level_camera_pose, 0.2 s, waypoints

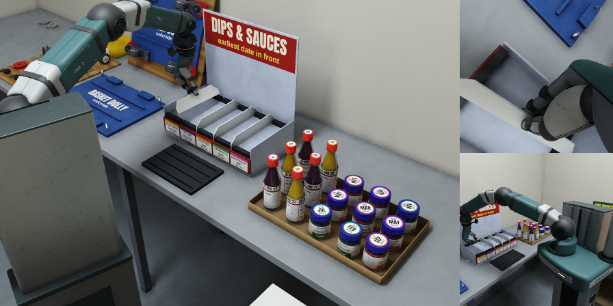R -143 816 1494, 45 81 -39, -55 59 59, 0, tips 14 38 124, 23 50 126, 6 54 124. Base. Camera 963, -2 58 81, 100 3 0
R464704623545581461445559559000t500500500i500500500m500500500 B500500500

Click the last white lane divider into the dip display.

R465707626547580464441559554000t502511496i500497498m500497498
